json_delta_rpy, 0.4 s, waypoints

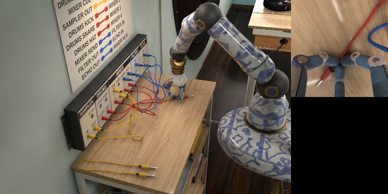R 468 -175 1, 0 -1 -100, 60 -80 0, 5, tips 0 -11 134, 9 6 134, -8 5 134. Base. Camera 90 1079 896, 33 -76 -56, -93 -37 -5

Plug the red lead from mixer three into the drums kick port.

{"arm": {"position": {"x": -0.8, "y": 0.6, "z": 26.2}, "rotation": {"roll": 0.0, "pitch": 0.1, "yaw": 0.0}, "grip": 0.00, "thumb": {"thumb_x": 0.0, "thumb_y": 1.8, "thumb_z": -2.4}, "index": {"index_x": -2.9, "index_y": -1.9, "index_z": -3.1}, "middle": {"middle_x": 5.3, "middle_y": -4.3, "middle_z": -2.9}}, "base": {"forward": 0.2, "left": 0.0, "turn_left": 0.0}}
